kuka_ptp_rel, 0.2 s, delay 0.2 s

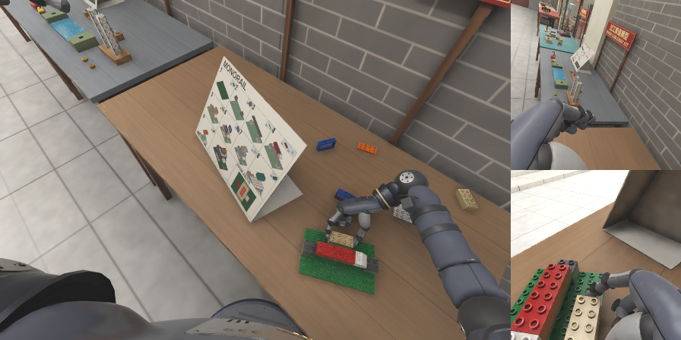R joints 25 25 -28 68 82 -98 -51, 398 -169 19, -62 10 -77, 18 98 -2, 36, tips 21 13 124, 32 84 126, 7 45 63, -10 43 56, -22 42 51. L joints 13 79 40 139 67 -94 111, 416 370 560, 74 -39 -55, -52 -85 -8, 96, tips 15 12 123, 21 -106 124, 4 -106 125, -13 -107 122, -28 -104 102. Torso joints 780. Base. Head 13 55. Camera 116 17 680, 56 12 -82, 22 -98 0

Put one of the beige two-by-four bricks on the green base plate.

R: PTP_REL {A1 0.16, A2 -0.08, A3 -0.02, A4 -0.26, A5 -0.01, A6 -0.07, A7 -0.06}
R: GRIP(21.3)
L: PTP_REL {A1 -0.13, A2 0.07, A3 -0.26, A4 -0.11, A5 -0.20, A6 0.27, A7 0.04}
